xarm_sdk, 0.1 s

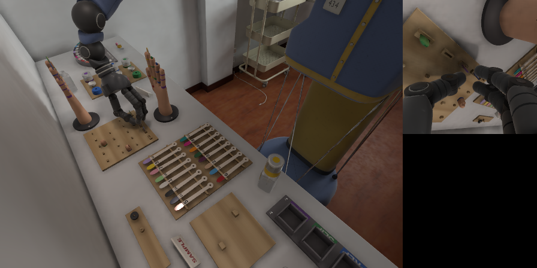R 788 -284 831, -13 52 -85, -72 54 44, 12, tips 0 -18 177, 15 17 178, -15 16 178. Base. Camera 853 332 1365, -32 -58 -75, -85 53 -5
arm.set_servo_cartesian([787.9, -284.2, 830.8, 152.6, 17.4, -135.9])
arm.set_gripper_position(68)
arm.move_thumb(0.0, -18.1, 176.6)
arm.move_index(15.2, 17.1, 178.5)
arm.move_middle(-15.2, 16.0, 178.0)
base.move(0.0, 0.0, 0.0)

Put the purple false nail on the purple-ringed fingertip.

arm.set_servo_cartesian([788.0, -285.1, 823.1, 152.7, 17.4, -135.9])
arm.set_gripper_position(14)
arm.move_thumb(0.0, -13.1, 176.6)
arm.move_index(15.2, 11.0, 178.5)
arm.move_middle(-15.2, 11.0, 178.0)
